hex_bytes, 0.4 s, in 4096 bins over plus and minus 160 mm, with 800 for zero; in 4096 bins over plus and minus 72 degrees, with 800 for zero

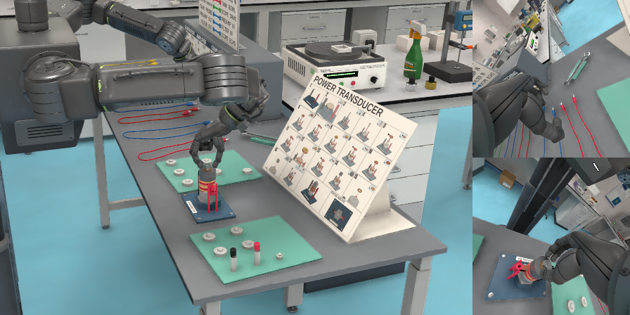R -59 627 1352, -2 100 0, -99 -2 11, 23, tips 13 22 104, 20 57 105, 5 58 105, -8 34 55, -18 33 50. L -95 571 1741, 0 100 -1, -75 -1 -66, 32, tips 12 -9 91, 13 -70 91, 6 -37 62, -8 -34 55, -18 -33 50. Base. Camera 753, 1 41 91, 100 -2 0

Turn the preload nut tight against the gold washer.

7FB801803800800800B078007DF80F80081380F800806812800800800800800800800800800800800800992800800800800800800800800800800800800800800800800800800
